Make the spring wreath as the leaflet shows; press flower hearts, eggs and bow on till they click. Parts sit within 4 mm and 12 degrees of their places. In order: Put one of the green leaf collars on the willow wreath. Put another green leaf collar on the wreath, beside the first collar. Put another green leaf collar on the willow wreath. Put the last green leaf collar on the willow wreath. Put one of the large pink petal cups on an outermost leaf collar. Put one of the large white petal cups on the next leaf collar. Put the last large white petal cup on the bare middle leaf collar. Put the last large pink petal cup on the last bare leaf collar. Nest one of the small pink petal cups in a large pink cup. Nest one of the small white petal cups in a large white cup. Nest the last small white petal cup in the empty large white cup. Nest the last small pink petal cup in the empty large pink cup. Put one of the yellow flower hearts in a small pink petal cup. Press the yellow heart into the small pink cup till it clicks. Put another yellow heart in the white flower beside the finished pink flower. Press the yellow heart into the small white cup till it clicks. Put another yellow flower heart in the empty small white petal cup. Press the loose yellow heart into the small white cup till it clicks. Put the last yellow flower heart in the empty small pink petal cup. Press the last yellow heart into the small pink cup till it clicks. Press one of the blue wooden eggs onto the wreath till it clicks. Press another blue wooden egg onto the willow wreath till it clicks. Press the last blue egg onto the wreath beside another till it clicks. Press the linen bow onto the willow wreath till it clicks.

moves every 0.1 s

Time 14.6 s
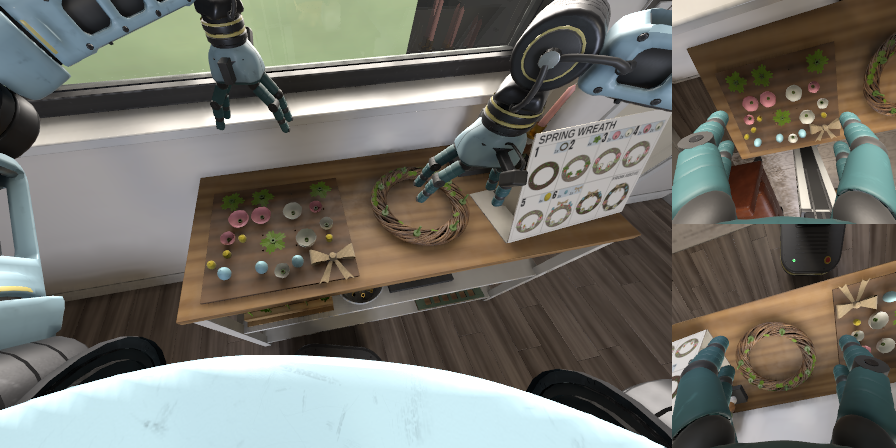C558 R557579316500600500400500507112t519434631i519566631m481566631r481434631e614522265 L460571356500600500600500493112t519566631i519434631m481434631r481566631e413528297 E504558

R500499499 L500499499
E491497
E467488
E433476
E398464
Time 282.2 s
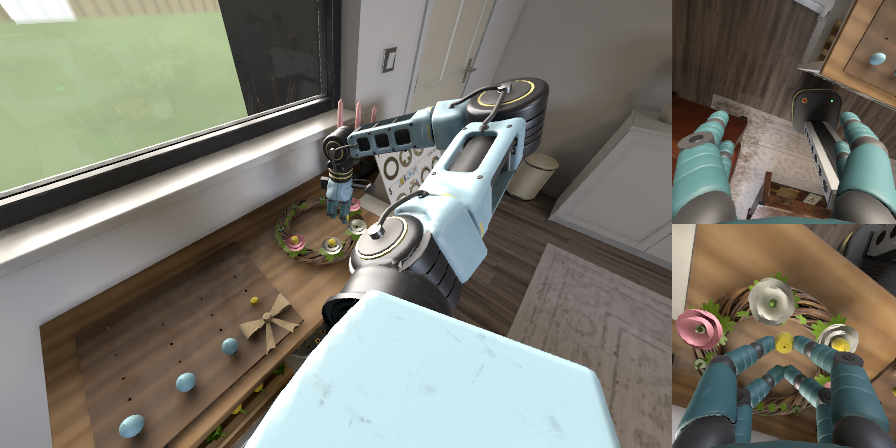C545 R506618374499600499476499403015t519485630i519516631m481506630r481494630e564534334 L404575186500600500539500592112t519566631i519434631m481434631r481566631e433545121 E433545

R516499512
hold
hold
hold
hold
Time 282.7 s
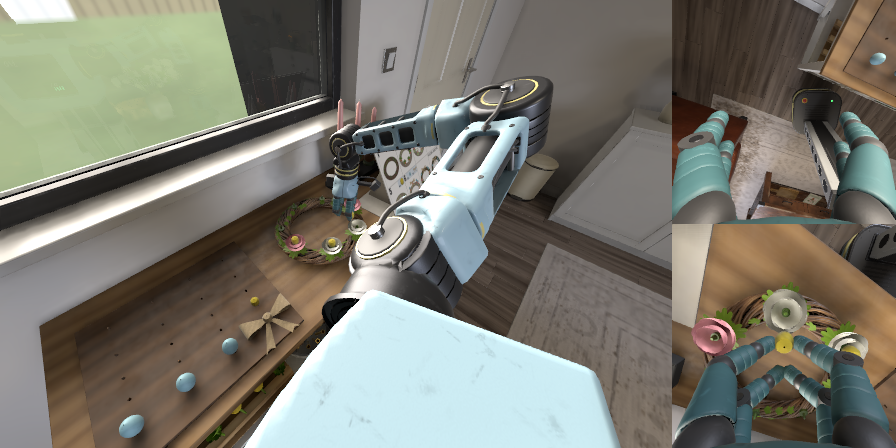C545 R509617377500600500476500403015t519485630i519516631m481506630r481494630e564534333 L404575186500600500539500592112t519566631i519434631m481434631r481566631e434545121 E433545

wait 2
R500499498
Re502503499
R500499498
hold
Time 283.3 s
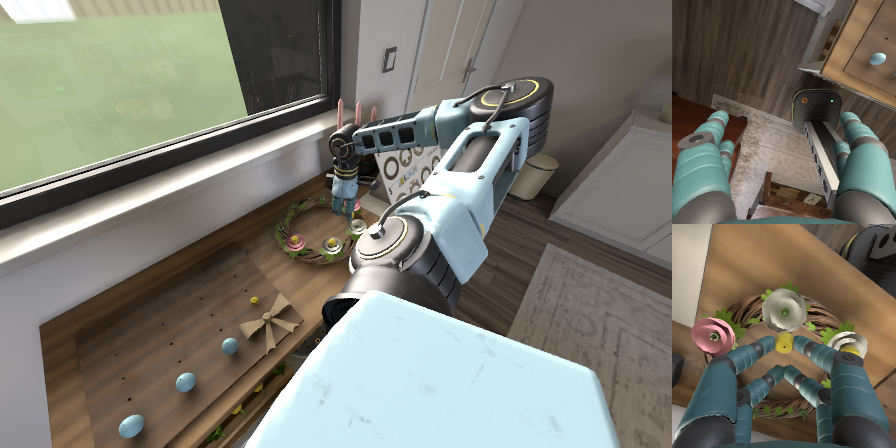C545 R509617377500600500476500403015t519485630i519516631m481506630r481494630e565534333 L404575186500600500539500592112t519566631i519434631m481434631r481566631e434545121 E433545

hold
hold
R508502497
R515504495
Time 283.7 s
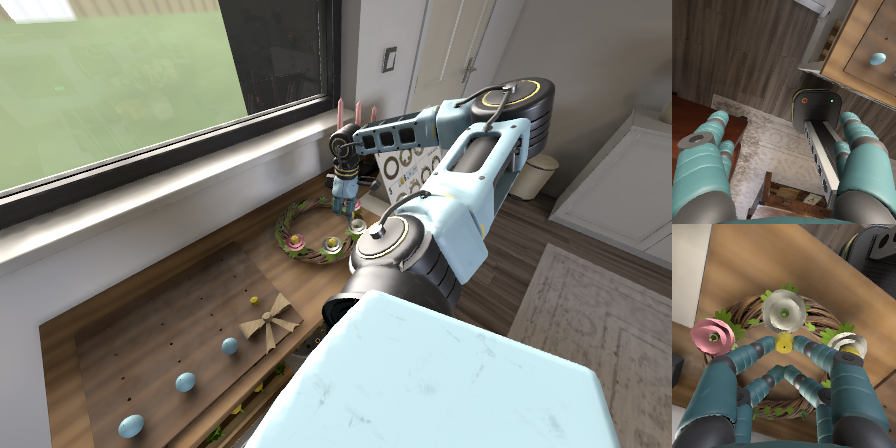C545 R510617376500600500476500403015t519485630i519516631m481506630r481494630e565534333 L404575186500600500539500592112t519566631i519434631m481434631r481566631e434545121 E433545

R518507494
R517509494
R511510496
R506511498
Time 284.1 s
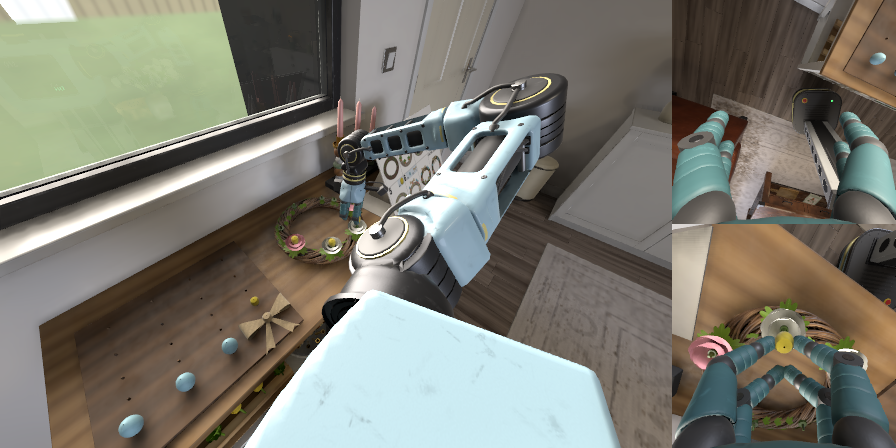C545 R514620375500600500476500403015t519485630i519516631m481506630r481494630e567532330 L404575186500600500539500592112t519566631i519434631m481434631r481566631e433545121 E433545

R502510499
R501510500
hold
hold
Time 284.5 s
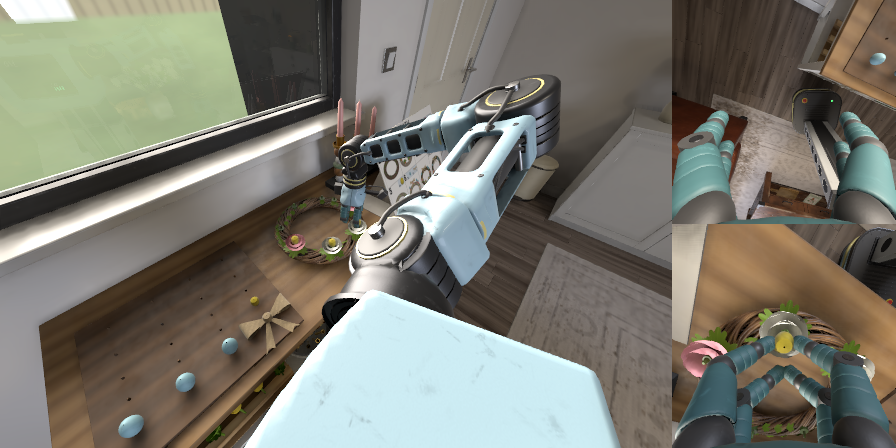C545 R514623375500600500476500403015t519485630i519516631m481506630r481494630e566533331 L404575186500600500539500592112t519566631i519434631m481434631r481566631e434545121 E433545

R501501499
hold
hold
hold
Rt500507498i500488496m500490496r500509496
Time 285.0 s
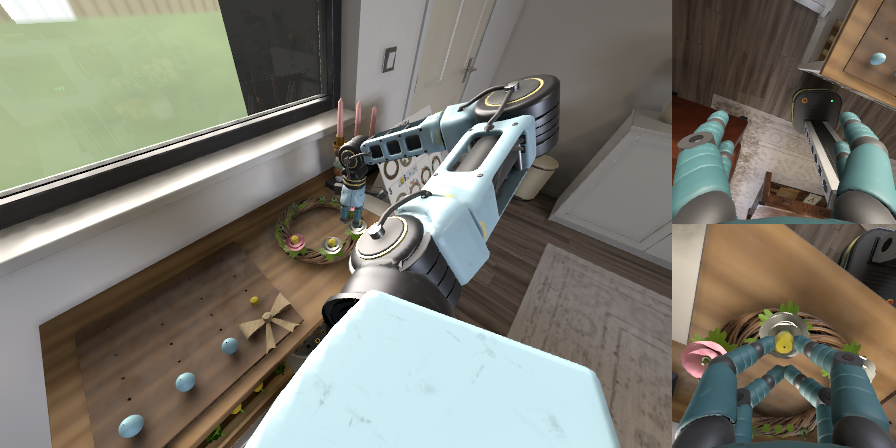C545 R514624375500600500476500403015t519485630i519516631m481506630r481494630e566533331 L404575186500600500539500592112t519566631i519434631m481434631r481566631e433545121 E433545

Rt500503499i500495498m500496498r500504498
Rt500499500i500501500m500501500r500499500
Rt500497500i500503500m500503500r500497500
Rt500496500i500505500m500504500r500496500
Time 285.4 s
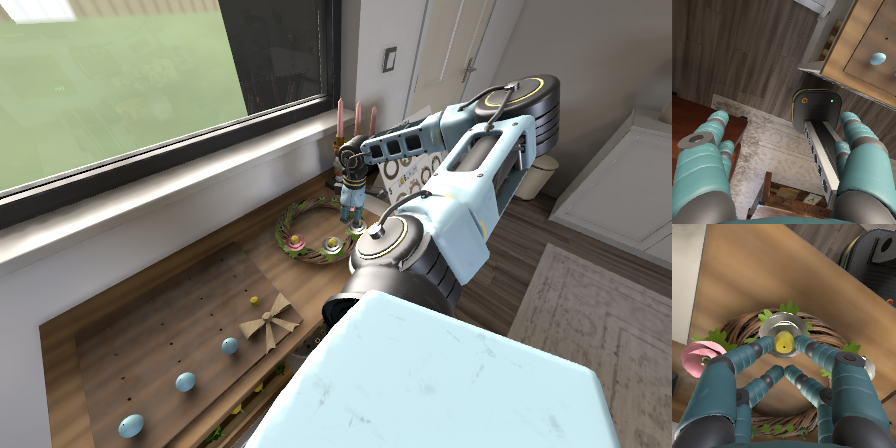C545 R514623375500600500476500403019t519483631i519518631m481508630r481492630e566533331 L404575186500600500539500592112t519566631i519434631m481434631r481566631e433545121 E433545

Ri500504500
Ri500502500m500508500r500492500
Rt500501500i500499500m500509500r500491500
Rt500501500
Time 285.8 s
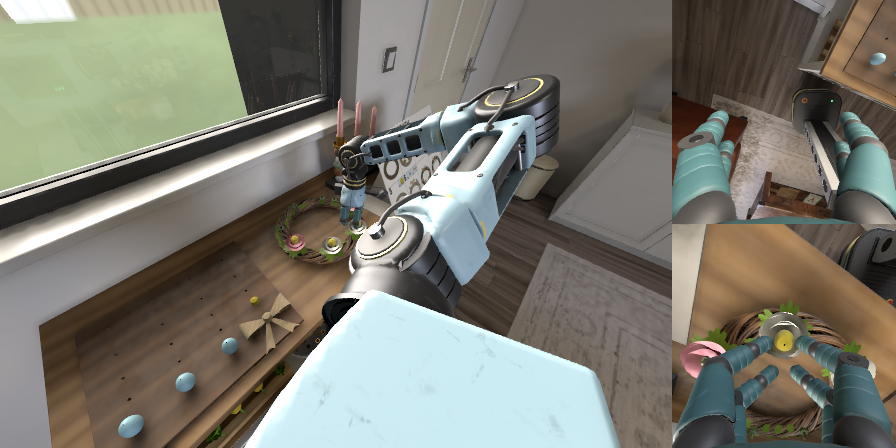C545 R514624375500600500476500403023t519481631i519520631m481516630r481484630e566533331 L404575186500600500539500592112t519566631i519434631m481434631r481566631e433545121 E433545

R501497499r500495500
R501495499r500498500
R500492499r500499500
R499489499m500501501r500499501
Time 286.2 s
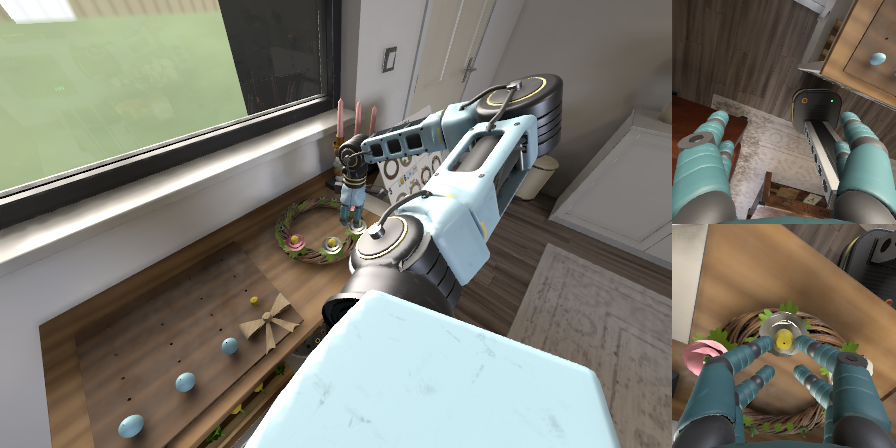C545 R514622375500600500476500403022t519481631i519519631m481518630r481481630e566533331 L404575186500600500539500592112t519566631i519434631m481434631r481566631e433545121 E433545

R499489499
hold
hold
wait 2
Rt500504500i500495500m500494500r500505500
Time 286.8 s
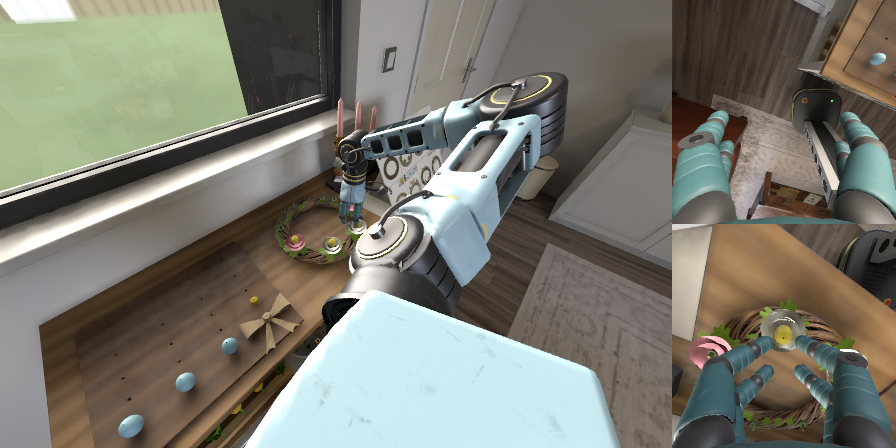C545 R514620375500600500476500403022t519481631i519519631m481519631r481480631e567532330 L404575186500600500539500592112t519566631i519434631m481434631r481566631e433545121 E433545

hold
Rt500504500m500494500r500505500
Rt500504500i500495500m500494500r500505500
Rt500504500i500495500m500494500r500505500
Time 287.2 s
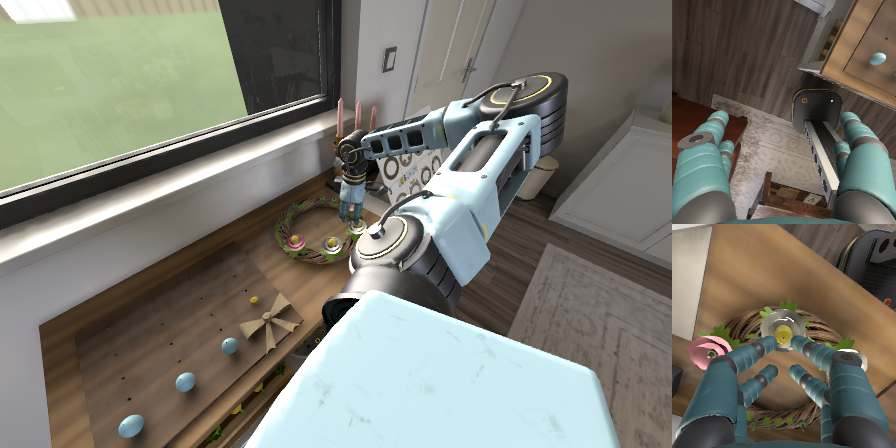C545 R514620375500600500476500403012t519486631i519514631m481513631r481486631e567532330 L404575186500600500539500592112t519566631i519434631m481434631r481566631e433545121 E433545

Rt500504500m500494500r500505500
Rt500504500i500495500m500494500r500505500
Rt500504501i500495501m500495500r500505500
Rt500504500i500495500r500505499
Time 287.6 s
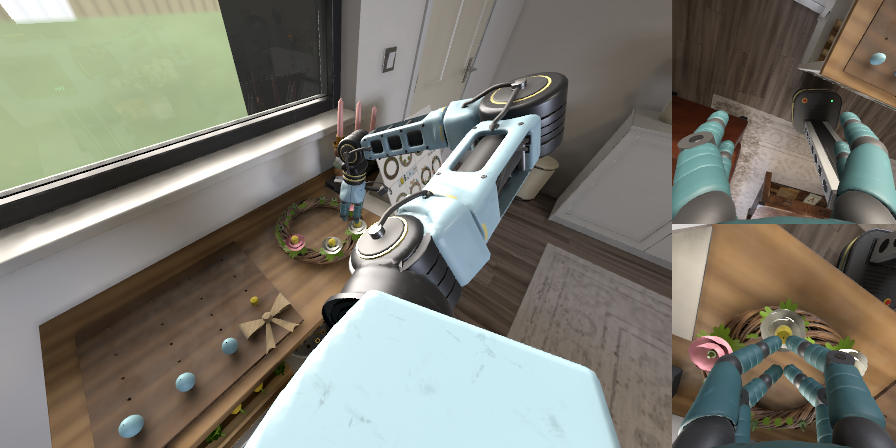C545 R514620375500600500476500403001t519491631i519509631m481506632r481491631e567532330 L404575186500600500539500592112t519566631i519434631m481434631r481566631e433545121 E433545

Rt500505500i500495500r500505500
Rt500505498i500492497m500491496r500508497
R501501500t500513493i500480489m500479488r500520489
R501503500t500506497i500489495m500488495r500511495
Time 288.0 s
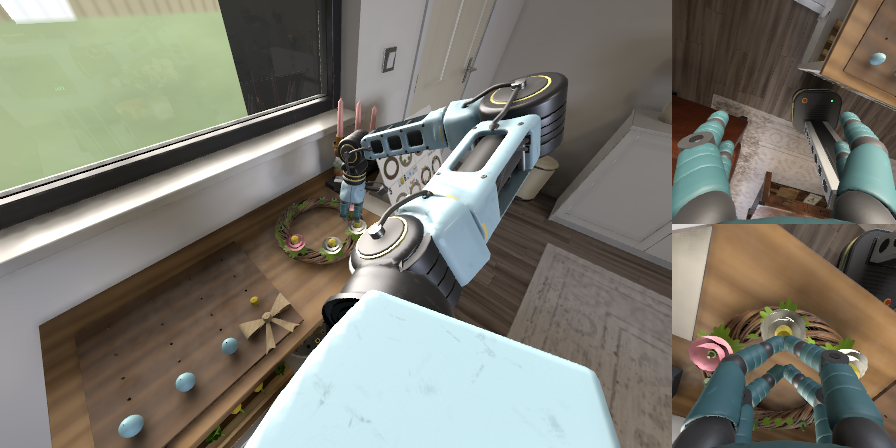C545 R514620375500600500476500403000t519495630i519505631m481505631r481494631e567532330 L404575186500600500539500592112t519566631i519434631m481434631r481566631e433545121 E433545

R501504499t500503499i500494497m500494497r500506497
R501503499t500502500i500495498r500505498
R501502499t500502499m500493497
Rt500503498i500494497m500491496r500508496
Rt500504498i500493497m500489496r500510496
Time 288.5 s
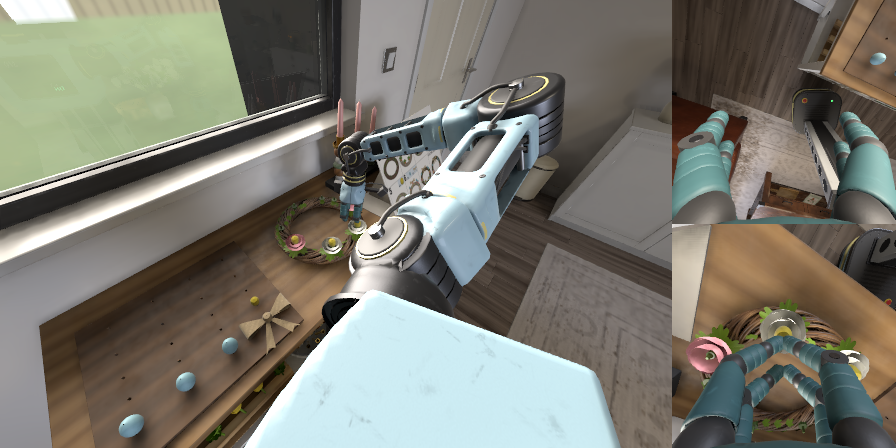C545 R514621375500600500476500403000t519494630i519504630m481505632r481493631e566532331 L404575186500600500539500592112t519566631i519434631m481434631r481566631e434545121 E433545

Rt500505498i500493497m500489495
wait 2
R501503500
R501505500
R501507500
R501509500
R501510500
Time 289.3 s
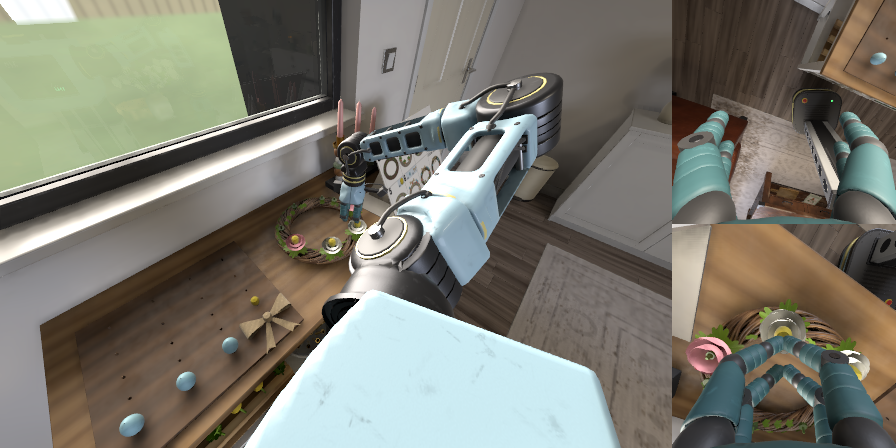C545 R514621375500600500476500403000t518495630i519504630m481505632r481493632e566532332 L404575187500600500539500592112t519566631i519434631m481434631r481566631e434545121 E433545

hold
R501507500
R501505500
R501503500
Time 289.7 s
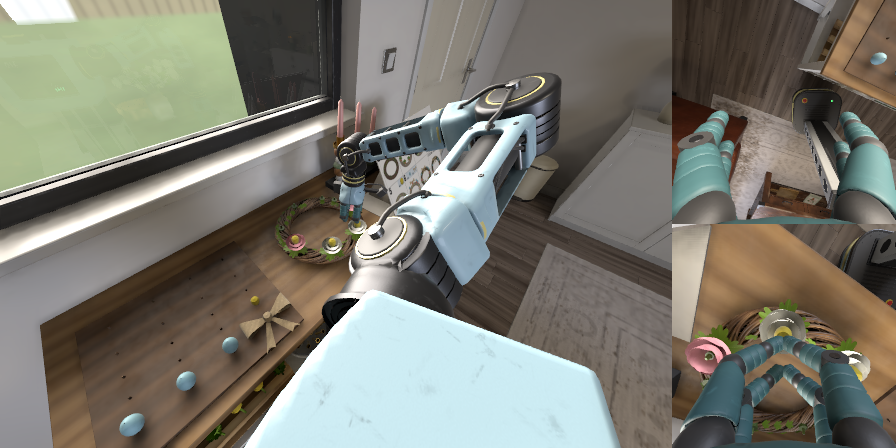C545 R514621375501600500476500403000t518494630i519504630m481505632r481493632e566532332 L404575187500600500539500592112t519566631i519434631m481434631r481566631e434545121 E433545

R501501500
R501500500
hold
hold
R501498500
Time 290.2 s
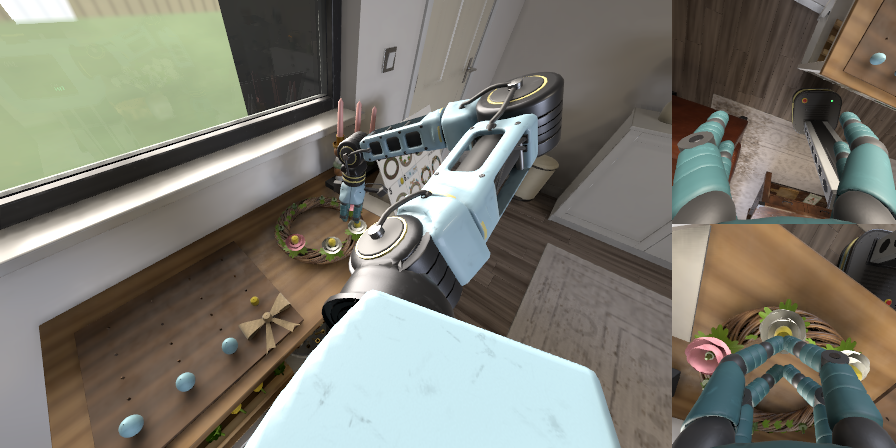C545 R514621375500600500476500403000t518495630i519505631m481505632r481493632e566532331 L404575186500600500539500592112t519566631i519434631m481434631r481566631e433545121 E433545

R501494500t500501499i500496498m500494497r500506497
R501485499t500492501i500507500m500506499r500495499e505499495
R498475496t500484501i500517501m500516500r500485500e506497493
R486468487500501500500t500483501i500518501m500518500r500483500e505497494
